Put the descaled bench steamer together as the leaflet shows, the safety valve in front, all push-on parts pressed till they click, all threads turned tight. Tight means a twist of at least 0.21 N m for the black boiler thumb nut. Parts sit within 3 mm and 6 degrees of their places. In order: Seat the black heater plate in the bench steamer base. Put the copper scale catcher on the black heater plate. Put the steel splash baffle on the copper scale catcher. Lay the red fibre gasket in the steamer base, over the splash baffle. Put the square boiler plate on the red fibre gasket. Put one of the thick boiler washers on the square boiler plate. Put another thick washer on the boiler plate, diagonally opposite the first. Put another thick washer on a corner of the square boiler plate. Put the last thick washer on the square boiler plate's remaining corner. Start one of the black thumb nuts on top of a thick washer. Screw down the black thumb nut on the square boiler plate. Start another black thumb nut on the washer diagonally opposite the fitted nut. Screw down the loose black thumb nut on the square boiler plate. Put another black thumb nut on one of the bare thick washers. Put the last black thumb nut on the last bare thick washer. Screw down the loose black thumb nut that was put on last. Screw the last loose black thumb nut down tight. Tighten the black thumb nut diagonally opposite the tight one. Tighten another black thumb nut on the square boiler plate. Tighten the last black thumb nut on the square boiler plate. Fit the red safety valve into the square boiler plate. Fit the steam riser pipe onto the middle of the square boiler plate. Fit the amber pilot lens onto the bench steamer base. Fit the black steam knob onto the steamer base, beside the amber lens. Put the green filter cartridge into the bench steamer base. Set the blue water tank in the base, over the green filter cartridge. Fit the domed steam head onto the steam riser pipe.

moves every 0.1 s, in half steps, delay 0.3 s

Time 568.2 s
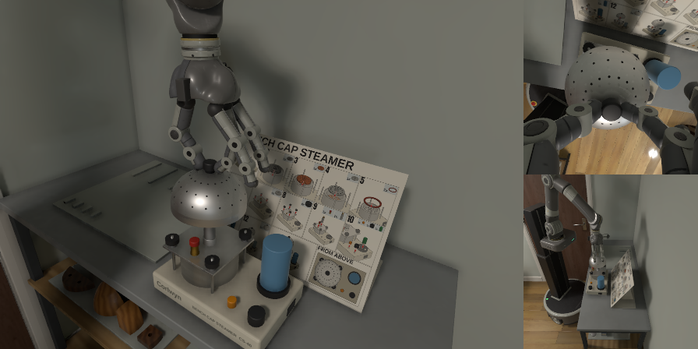C527 R483563380506600498592493462018t500479674i530595676m500520677r470595676e409438339

hold
R500506500t500515494m500475490
R500500500t500501500m500499500
R500498500t500499500m500501500
Rt500498500m500502500
Rt500497500m500502500
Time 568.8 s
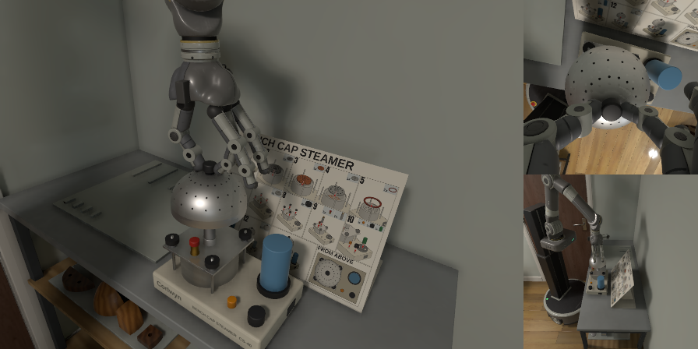C527 R483562380506600498592493462019t500478675i530595676m500520677r470595676e409438339

Rt500492500i500508496m500507500r500509496
Rt500489500i500517491m500510500r500517491
R500496500i500520488r500517490
R500486500i500516489m500504500r500516489
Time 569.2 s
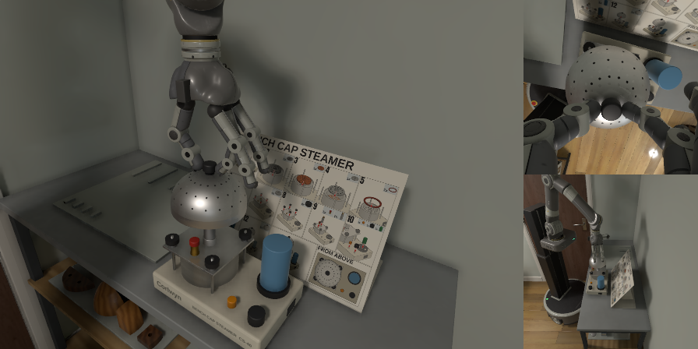C527 R482562380506600498592494463028t500474675i530597676m500525678r470597675e409438339

R499472502i500512491r500514489
R492462512i500509493r500511492
R483458525500500503500i500506495
R472458545r500503498
